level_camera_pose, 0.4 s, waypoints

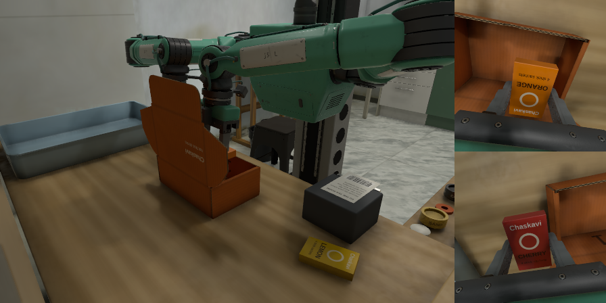R -160 300 840, -10 99 -9, 65 0 -76, 56. L -39 305 669, -10 99 -8, 65 0 -76, 56. Base. Camera 423, -1 41 91, 100 2 0
R460575460490599491565500424056 L490576417490599492565500424056 B500500500

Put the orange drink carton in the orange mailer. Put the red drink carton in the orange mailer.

R460575460490599491565500424054 L490587417490599492565500424054
